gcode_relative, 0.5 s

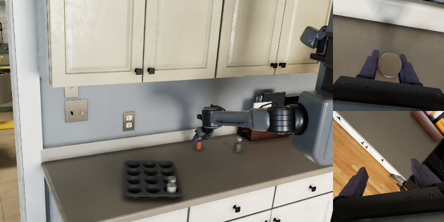R 274 -359 434, 42 33 -85, 86 -45 25, 94. L 751 257 53, 62 8 -78, 12 -99 0, 44. Base. Camera -1091 1113 887, 90 -31 -31, -31 -95 6

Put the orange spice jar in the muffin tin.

T2 G91 G1 X-9.6 Y18.8 Z23.3 A0.0 B0.0 C0.4 S33.8
